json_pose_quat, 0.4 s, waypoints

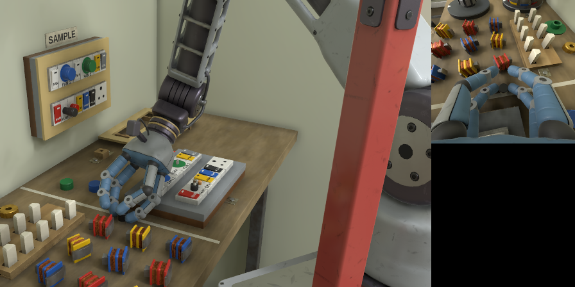R 688 251 808, -40 65 -64, 85 53 0, 15, tips 18 -15 147, 18 16 147, -18 17 147, -18 -16 147. Base. Camera -35 469 1265, 80 -45 -40, -47 -88 5
{"arm": {"position": [0.688, 0.251, 0.808], "rotation": [0.368, -0.441, -0.792, -0.205], "gripper": 0.015, "thumb": [0.018, -0.015, 0.147], "index": [0.018, 0.016, 0.147], "middle": [-0.018, 0.017, 0.147], "ring": [-0.018, -0.016, 0.147]}, "base": [0.000, 0.000, 0.000]}

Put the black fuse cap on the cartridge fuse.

{"arm": {"position": [0.688, 0.251, 0.807], "rotation": [0.367, -0.441, -0.793, -0.206], "gripper": 0.000, "thumb": [0.018, -0.007, 0.147], "index": [0.018, 0.007, 0.147], "middle": [-0.018, 0.016, 0.146], "ring": [-0.018, -0.014, 0.147]}}
